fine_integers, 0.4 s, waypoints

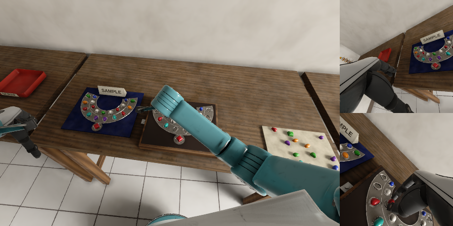R 514 -92 66, 1 0 -100, 94 -34 1, 3, tips 15 33 125, 16 58 126, 6 44 72. L 412 302 199, 2 1 -100, -94 -34 -2, 96, tips 15 12 123, 21 -106 124, 4 -106 125. Base. Head -12 53. Camera 121 -16 594, 59 -13 -80, -21 -98 0
51409,-9182,6597,25607,18009,153,319,1475,3266,12481,1569,5813,12594,593,4359,7221,41235,30218,19939,-25569,17960,-132,9600,1519,1201,12309,2119,-10568,12423,407,-10622,12529,0,0,0,-2110,9253

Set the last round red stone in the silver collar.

51417,-9183,5361,25604,18009,159,14,1489,3548,12416,1556,5589,12524,590,4344,7242,41239,30213,19940,-25568,17961,-133,9600,1519,1201,12309,2119,-10568,12423,407,-10622,12529,3,1,0,-2113,9254
